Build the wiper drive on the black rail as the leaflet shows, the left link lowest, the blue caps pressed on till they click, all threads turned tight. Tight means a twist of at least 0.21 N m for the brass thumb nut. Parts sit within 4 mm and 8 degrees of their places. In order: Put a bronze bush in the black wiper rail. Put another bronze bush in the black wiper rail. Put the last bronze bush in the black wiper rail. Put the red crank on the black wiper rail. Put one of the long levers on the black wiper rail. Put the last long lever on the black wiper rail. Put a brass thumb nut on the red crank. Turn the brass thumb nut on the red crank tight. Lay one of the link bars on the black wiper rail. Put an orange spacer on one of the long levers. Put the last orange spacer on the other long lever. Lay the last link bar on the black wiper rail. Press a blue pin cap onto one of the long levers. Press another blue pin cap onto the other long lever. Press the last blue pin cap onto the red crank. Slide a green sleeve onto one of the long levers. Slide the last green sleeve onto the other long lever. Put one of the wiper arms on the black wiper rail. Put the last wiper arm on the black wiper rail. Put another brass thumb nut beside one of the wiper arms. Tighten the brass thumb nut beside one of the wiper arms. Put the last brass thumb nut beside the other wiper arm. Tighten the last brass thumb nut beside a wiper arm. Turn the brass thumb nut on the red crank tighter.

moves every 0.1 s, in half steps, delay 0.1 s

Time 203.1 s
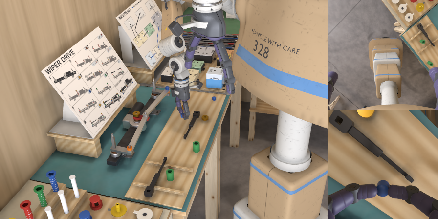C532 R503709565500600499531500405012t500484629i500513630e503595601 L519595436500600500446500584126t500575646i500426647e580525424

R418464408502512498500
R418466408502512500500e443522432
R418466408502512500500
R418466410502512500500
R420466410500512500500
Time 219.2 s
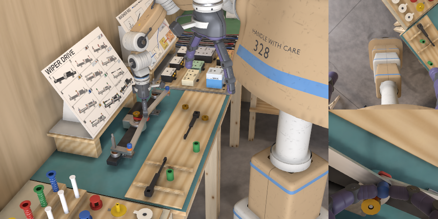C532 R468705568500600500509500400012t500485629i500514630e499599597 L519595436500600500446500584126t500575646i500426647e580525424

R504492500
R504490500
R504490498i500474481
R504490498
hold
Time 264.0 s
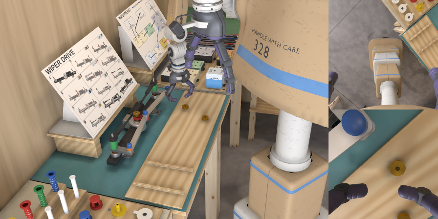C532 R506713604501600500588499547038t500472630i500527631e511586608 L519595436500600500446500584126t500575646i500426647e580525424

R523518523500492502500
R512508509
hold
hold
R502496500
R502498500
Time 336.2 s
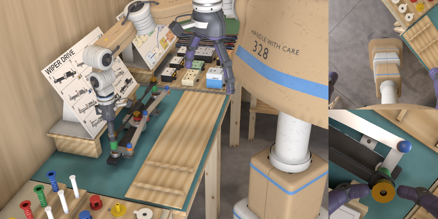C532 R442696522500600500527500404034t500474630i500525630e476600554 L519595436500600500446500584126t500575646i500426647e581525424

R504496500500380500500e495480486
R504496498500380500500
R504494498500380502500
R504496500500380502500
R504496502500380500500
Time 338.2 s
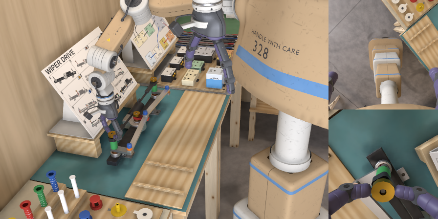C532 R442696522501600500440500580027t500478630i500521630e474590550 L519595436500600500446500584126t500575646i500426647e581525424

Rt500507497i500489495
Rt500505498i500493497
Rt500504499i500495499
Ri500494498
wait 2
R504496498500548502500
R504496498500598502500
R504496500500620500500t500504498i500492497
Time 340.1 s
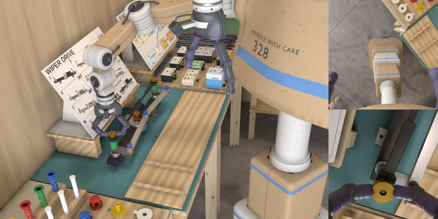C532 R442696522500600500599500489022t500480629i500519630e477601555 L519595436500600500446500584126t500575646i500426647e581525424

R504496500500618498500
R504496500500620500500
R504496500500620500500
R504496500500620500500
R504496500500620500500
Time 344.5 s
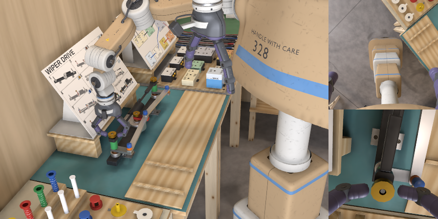C532 R442696522500600500600500491036t500474630i500526631e475595553 L519595436500600500446500584126t500575646i500426647e581525424

R504494500500380502500
R504496500500380502500
R504496500500382500500e496504490
R504496498500382500500
R504498500500380500500e500506494
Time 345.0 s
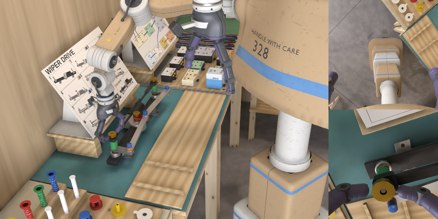C532 R442696522500600500552500585036t500474630i500526631e475591551 L519595436500600500446500584126t500575646i500426647e581525424

R502496500500380502500e500504496
R504496502500380502500
R504496500500388500500t500506500i500495500
R504496498500430500500
R504496498500474500500i500495500
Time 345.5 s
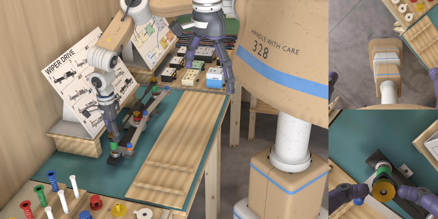C532 R442696522500600500449500586034t500475630i500525631e474590550 L519595436500600500446500584126t500575646i500426647e581525424

Rt500502500i500495500
R504496500t500499499i500496498
Rt500503497i500491495
Rt500507496i500486493
Ri500486493
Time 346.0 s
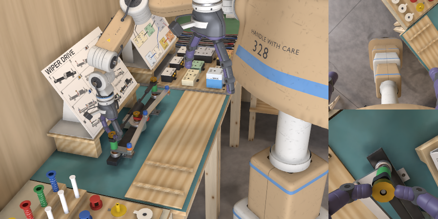C532 R442696522501600500440501580025t500479629i500520630e474590550 L519595436500600500446500584126t500575646i500426647e581525424

Rt500509497i500485494
hold
hold
Rt500508496i500485493
hold
R504496498500508502500t500510494i500482490
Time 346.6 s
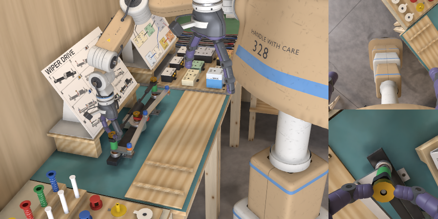C532 R442696522501600500440501580023t500480629i500520630e474590550 L519595436500600500446500584126t500575646i500426647e581525424

R504496498500548502500t500516491i500473483
R504496500500590500500t500517490i500471481
R504496500500612500500t500518489i500470480
R504494498500616500500
R504496498500616500500i500471481
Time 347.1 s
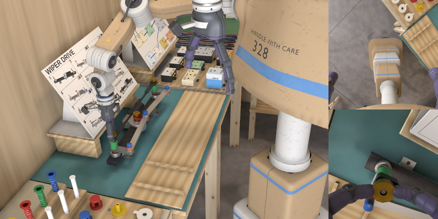C532 R442696522500600500502500600021t500481629i500519630e475592551 L519595436500600500446500584126t500575646i500426647e581525424

R504496498500616500500
R504494498500616500500
R504494500500618500500
R504496500500618500500
R504496498500616500500
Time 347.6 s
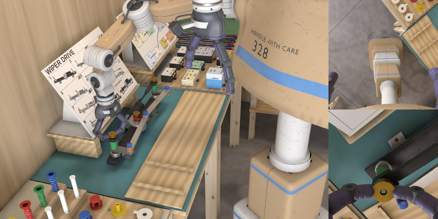C532 R442696522500600500589500546021t500481629i500519630e476597554 L519595436500600500446500584126t500575646i500426647e581525424

R506496498500616500500
R506496500500616500500
R506496500500618500500
R506496498500616500500
R506496498500618498500
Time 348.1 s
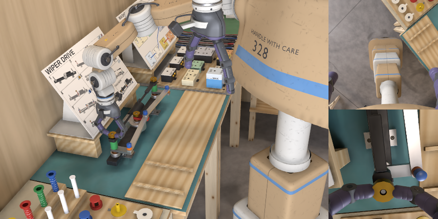C532 R442696522500600500583500444021t500481629i500518630e477602555 L519595436500600500446500584126t500575646i500426647e581525424

R506496498500616498500
R506496498500616500500
R506496498500614500500
R506496498500618500500
R506496498500616500500e498502492
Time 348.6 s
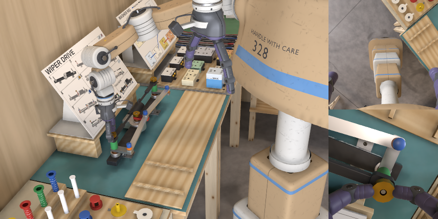C532 R442696522500600500490500400021t500481629i500518630e478606555 L519595436500600500446500584126t500575646i500426647e581525424

R506496498500616500500
R504494498500608500500e498494494
R504494498500568500500
R504494500500526500500
hold
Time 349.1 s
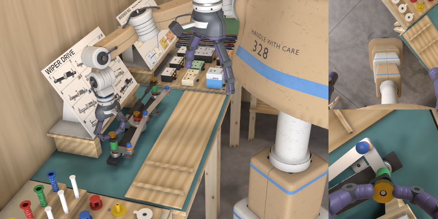C532 R442697522500600500420500440021t500481629i500518630e478606555 L519595436500600500446500584126t500575646i500426647e581525424

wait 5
R504494502
hold
hold
R504494500500528502500
R504494500500552500500
R504494500500540500500
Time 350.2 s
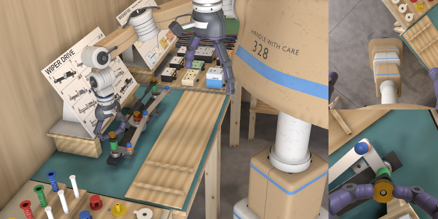C532 R442696522500600500415500447021t500481629i500518630e478607555 L519595436500600500446500584126t500575646i500426647e581525424

hold
R504494500500504500500
hold
hold
R506494500500528500500e498496494
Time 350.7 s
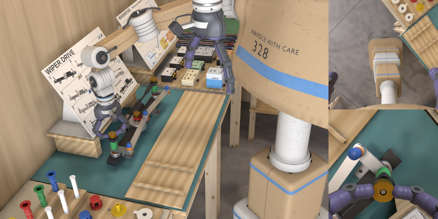C532 R442696522500600500407500462021t500481629i500518630e478607555 L519595436500600500446500584126t500575646i500426647e581525424

R506494500500552500500
R504494500500540500500e496494494
hold
R504494500502504502500
hold
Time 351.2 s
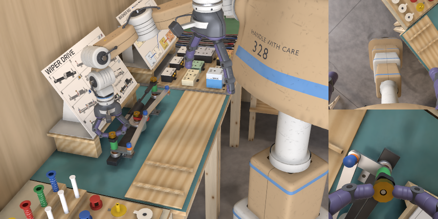C532 R442696522501600500401500485021t500481629i500518630e478606555 L519595436500600500446500584126t500575646i500426647e581525424

R504494500500502500500
hold
hold
R506494500500530500500
R506494500500552500500
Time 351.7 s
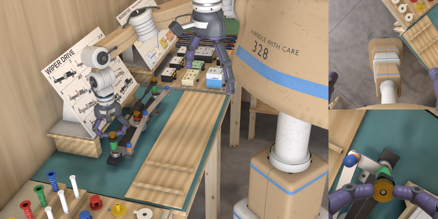C532 R442696522500600500401500487021t500481629i500518630e478606555 L519595436500600500446500584126t500575646i500426647e581525424

R504494500500540500500
R504494500500518502500
hold
hold
Rt500515492i500477487
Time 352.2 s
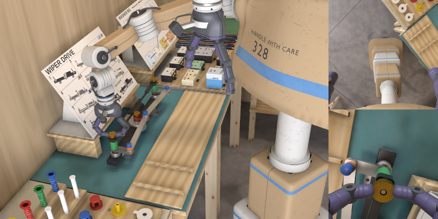C532 R442696522500600500400500509021t500481629i500519630e478607555 L519595436500600500446500584126t500575646i500426647e581525424

Rt500505498i500491497
Rt500499500i500500501
Rt500497500i500502500
Rt500495499i500504499
Rt500494500i500506499
Rt500495500i500506499
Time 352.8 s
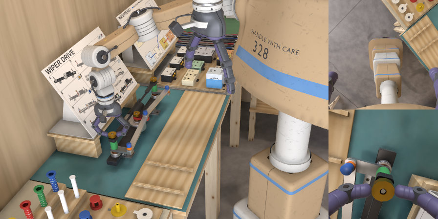C532 R442696522500600500401500510030t500476630i500522631e478607555 L519595436500600500446500584126t500575646i500426647e581525424

Rt500498500i500504500
Ri500501500
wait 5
R506498500
hold
hold
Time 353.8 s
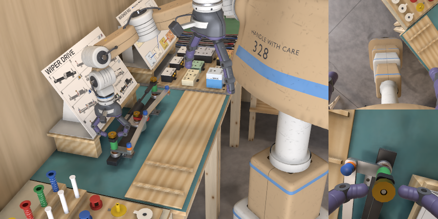C532 R442696522500600500401500511037t500473630i500527630e478607555 L519595436500600500446500584126t500575646i500426647e581525424

hold
R504484500
R504468498e494480500
R510450494500494500500e490464504
R519440487500488500500e490456506
R541446472500472500500e490454504
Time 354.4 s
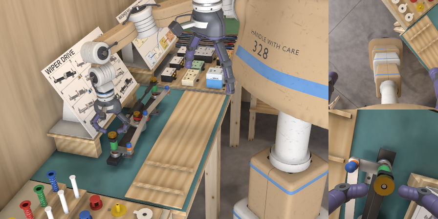C532 R442691521500600500400500509037t500473630i500527630e477603557 L519595436500600500446500584126t500575646i500426647e581525424

R564456457500454500500e490458496
R578464445502444498500e491458482
R583466439502440498500e489456468
R583466441500440498500e490454462
R581468441500440498500e492454454
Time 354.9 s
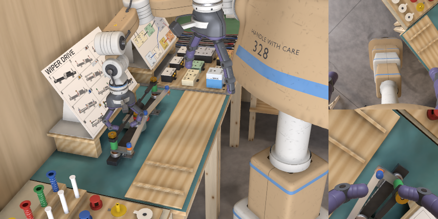C532 R458680510499600500405499469037t500473630i500527630e475592556 L519595436500600500446500584126t500575646i500426647e581525424

R572482449500446498500e494470452
R562498457500454498500
R543508468500468498500
R529510481500480500500
R514504491
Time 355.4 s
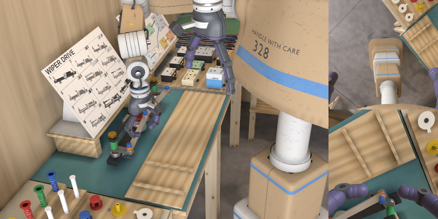C532 R474678498500600500428500431037t500473630i500527630e474586545 L519595436500600500446500584126t500575646i500426647e580525424

hold
R504498500
hold
hold
R500498508500494500500
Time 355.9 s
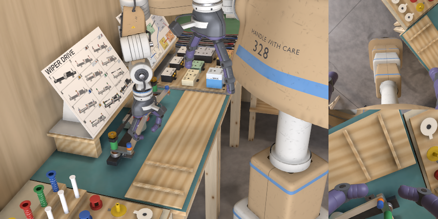C532 R476679497500600500430500428037t500473630i500527630e474586544 L519595436500600500446500584126t500575646i500426647e580525424

R497500522500488500500
R492504546498478500500
R489508566498468500500
R484512587498456498500
R482514599500450498500
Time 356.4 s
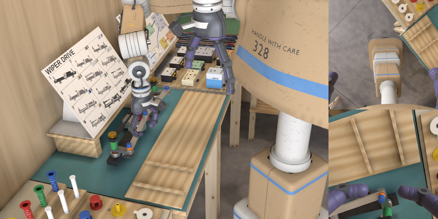C532 R474680505500600499442499419037t500473630i500527630e475587553 L519595436500600500446500584126t500575646i500426647e580525424

R480516601498448500500
R480514601498448502500t500501500e527496581
R480514601498448502500t500504499i500496499
R480514601498448500500t500501500i500500501
R479516605498446500500t500504499i500494498
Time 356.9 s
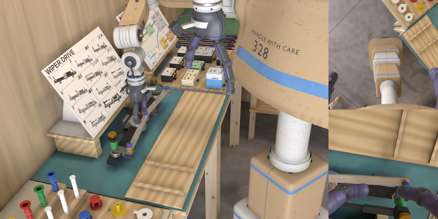C532 R468685532501600497485498401035t500474629i500526630e482587577 L519595436500600500446500584126t500575646i500426647e580525424

R480514603498446502500t500499501i500500501
R480514601500448502500
R480514597500450502500
R482518587498454502500
R487520572498462502500
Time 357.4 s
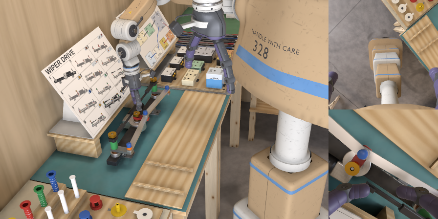C532 R462690560503600496532495405033t500475630i500524631e492588592 L519595436500600500446500584126t500575646i500426647e580525424

R492518550500474502500
R495512526500486502500
R500504510500494502500
R504498502
R504496500
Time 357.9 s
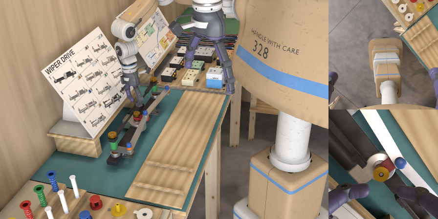C532 R459695571503600495551494414034t500474630i500524631e494589595 L519595436500600500446500584126t500575646i500426647e580525424

hold
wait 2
R504498498
R502498496
hold
hold
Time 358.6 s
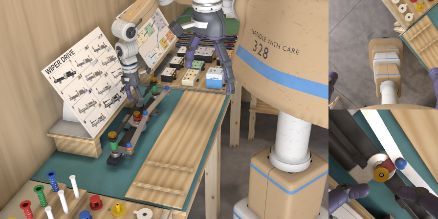C532 R459695571503600495551494414034t500474630i500524631e494589594 L519595436500600500446500584126t500575646i500426647e580525424

R504496500
hold
R504500500
R504506498
R504516498
R504530500
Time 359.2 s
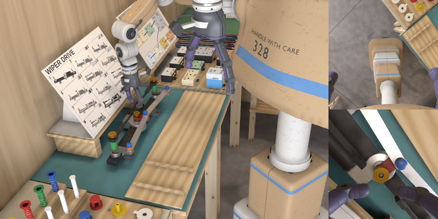C532 R459696571503600495551494414034t500474630i500524631e494590594 L519595436500600500446500584126t500575646i500426647e580525424

R502536500
R502534500
R504528500
R504520500
R504514500
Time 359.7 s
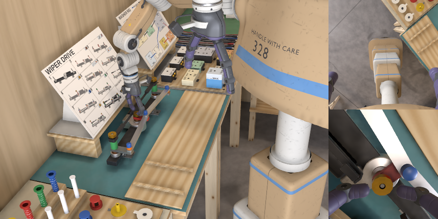C532 R459706571503600495551494414034t500474630i500524631e491593590 L519595436500600500446500584126t500575646i500426647e580525424

R504512498
R504508498
hold
hold
Rt500505500i500495500
hold
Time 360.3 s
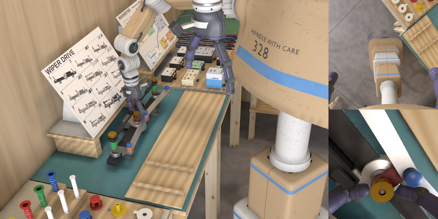C532 R459708571503600495551494414034t500474630i500524631e490595589 L519595436500600500446500584126t500575646i500426647e580525424

Ri500495500
Rt500498500
Rt500506496i500488494
Rt500514492i500478487
Rt500520488i500472480
Rt500519489
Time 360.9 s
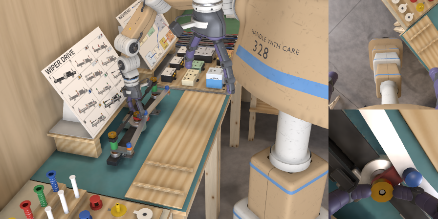C532 R459709571503600495551494414024t500478629i500519630e490595589 L519595436500600500446500584126t500575646i500426647e580525424

Rt500520489i500471481
R504494500
hold
R506494500500502500500
R506494500500514500500
R506496502500528500500
R506496502500534500500
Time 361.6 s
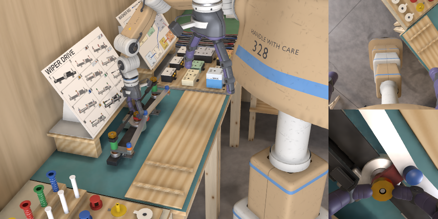C532 R459709571502600495548495412022t500479629i500518630e490595589 L519595436500600500446500584126t500575646i500426647e581525424

R506494500500536500500
R504494500500534500500
R502496500500530500500
R502496498500520500500
hold
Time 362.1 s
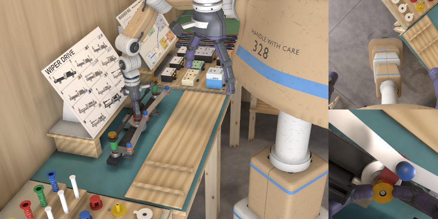C532 R459709571501600495520495402021t500481629i500518630e491595590 L519595436500600500446500584126t500575646i500426647e580525424

hold
Rt500514493i500477487
Rt500505498i500491497
Rt500499500i500500501
Rt500497500i500502500
Rt500495500i500504499
hold
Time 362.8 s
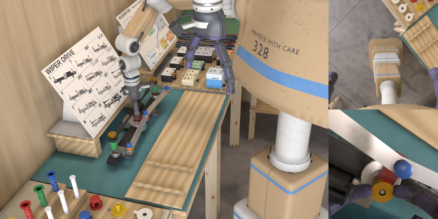C532 R459708571501600495516495401025t500478629i500519631e491595590 L519595436500600500446500584126t500575646i500426647e580525424

hold
Rt500501500i500503500
Rt500501500
Ri500502501
hold
Rt500500501
R502496500500498500500
R502496500500484500500
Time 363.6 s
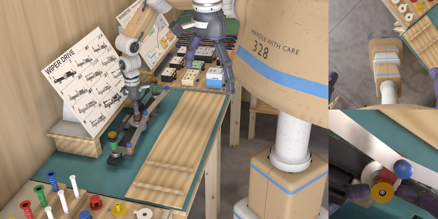C532 R459708571501600495516495401033t500475630i500525631e491595590 L519595436500600500446500584126t500575646i500426647e580525424

R504496500500470500500
R504496498500466500500
R504496498500466500500
R502496500500466502500
R502496500500470502500
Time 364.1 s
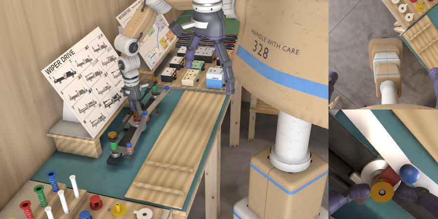C532 R459708571503600495542494409033t500475630i500525631e490595589 L519595436500600500446500584126t500575646i500426647e580525424

R504496500500482500500
hold
hold
Rt500505500i500495500
hold
Rt500502500i500495500
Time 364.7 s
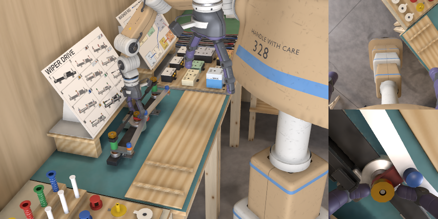C532 R459708571503600495551494414031t500476630i500524631e490595589 L519595436500600500446500584126t500575646i500426647e580525424

Rt500499499i500499499
Rt500506496i500488494
Rt500515491i500478486
R504496500500502500500t500520488i500471480
R502494500500514500500t500519489i500473482
R502494498500528500500t500519490i500472482
R504494498500534502500
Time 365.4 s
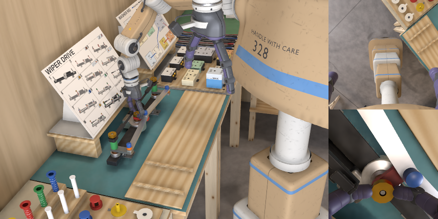C532 R459709571503600495548494412023t500479629i500519629e490596589 L519595436500600500446500584126t500575646i500426647e580525424

R504494500500534500500
R504494500500534500500
R502494498500532500500
R502494498500520500500
hold
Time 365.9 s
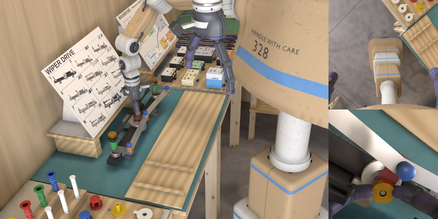C532 R459709571501600495519495402021t500481629i500518629e491596590 L519595436500600500446500584126t500575646i500426647e580525424

hold
Rt500514492i500478487
Rt500505498i500492497
Rt500499500i500501500
Rt500497500i500503500
Rt500496500i500504500
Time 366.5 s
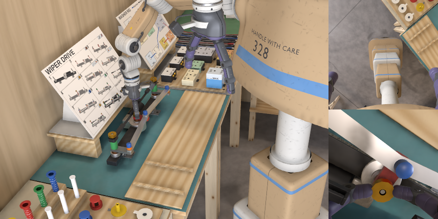C532 R459708571501600495517495402024t500479630i500519630e491596590 L519595436500600500446500584126t500575646i500426647e580525424

hold
hold
Ri500502500
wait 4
R504496500500498500500
R504496500500486500500
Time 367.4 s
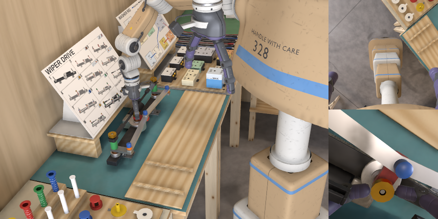C532 R459708571501600495516495401032t500475630i500524630e491596590 L519595436500600500446500584126t500575646i500426647e580525424

R504496500500472500500
R502496498500464502500
R502496498500466502500
R502496498500466500500
R504496500500470500500
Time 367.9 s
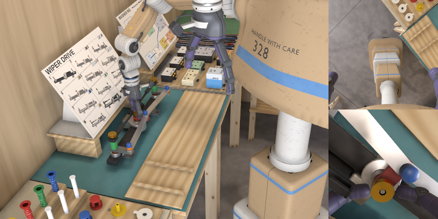C532 R459708571502600495538495408032t500475630i500524630e491596590 L519595436500600500446500584126t500575646i500426647e580525424

R504496500500482500500
hold
hold
Rt500506500i500496500
hold
Rt500502500i500496500
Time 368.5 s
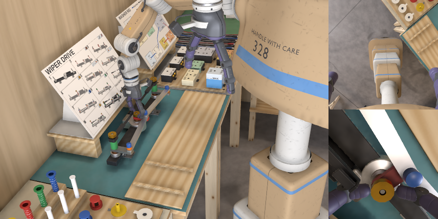C532 R459708571503600495552494414031t500476630i500523630e491596589 L519595436500600500446500584126t500575646i500426647e580525424

Rt500499500i500499500
Rt500507496i500488494
Rt500515492i500478487
R502498500500502500500t500520488i500472481
R502496500500514500500i500473483
R502496498500528500500t500519489i500472482
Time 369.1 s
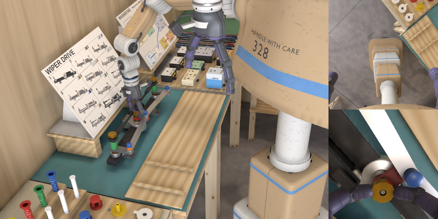C532 R459709571503600495550494414024t500480629i500520629e491596589 L519595436500600500446500584126t500575646i500426647e580525424

R502496498500534502500
R500496498500536502500t500518490
R500496498500534500500
R498496498500532500500
R498496498500520502500
